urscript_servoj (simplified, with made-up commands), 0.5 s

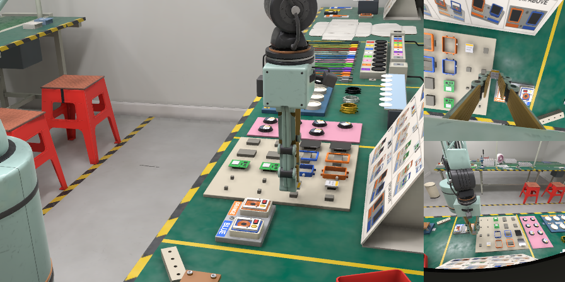R joints 70 36 124 1 20 20, 251 -589 873, 1 -1 -100, -100 0 -1, 25. Torso joints 113. Camera -788 -753 1371, 89 28 -37, 28 -96 -4
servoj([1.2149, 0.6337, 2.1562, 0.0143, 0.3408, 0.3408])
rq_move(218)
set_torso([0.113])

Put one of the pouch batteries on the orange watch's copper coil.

servoj([1.2394, 0.5994, 2.3172, 0.0054, 0.2266, 0.3251])
rq_move(222)
